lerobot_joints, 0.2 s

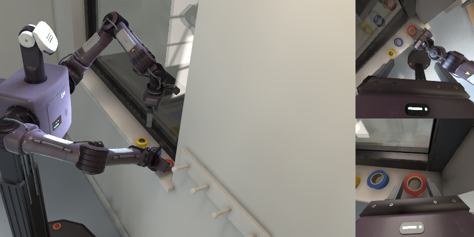R joints 90 6 -124 81 -9 -11 107, 573 165 35, 42 63 -65, 83 -55 1, 60. L joints 144 23 -127 96 -75 47 152, 488 143 314, 0 0 -100, 0 -100 0, 110. Torso joints 870. Camera 716 -993 1146, -9 81 -58, 98 19 11
{"right_j1.pos": 90.2, "right_j2.pos": 6.3, "right_j3.pos": -124.2, "right_j4.pos": 80.7, "right_j5.pos": -9.3, "right_j6.pos": -11.4, "right_j7.pos": 106.6, "right_grip.pos": 54, "left_j1.pos": 144.3, "left_j2.pos": 23.2, "left_j3.pos": -127.3, "left_j4.pos": 95.9, "left_j5.pos": -74.9, "left_j6.pos": 46.9, "left_j7.pos": 152.5, "left_grip.pos": 100, "t1.pos": 869.9}

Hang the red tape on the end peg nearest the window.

{"right_j1.pos": 92.7, "right_j2.pos": 11.4, "right_j3.pos": -123.9, "right_j4.pos": 88.3, "right_j5.pos": -4.2, "right_j6.pos": -16.1, "right_j7.pos": 106.2, "right_grip.pos": 46, "left_j1.pos": 144.2, "left_j2.pos": 23.2, "left_j3.pos": -127.2, "left_j4.pos": 96.1, "left_j5.pos": -74.8, "left_j6.pos": 46.8, "left_j7.pos": 152.6, "left_grip.pos": 100, "t1.pos": 870.9}
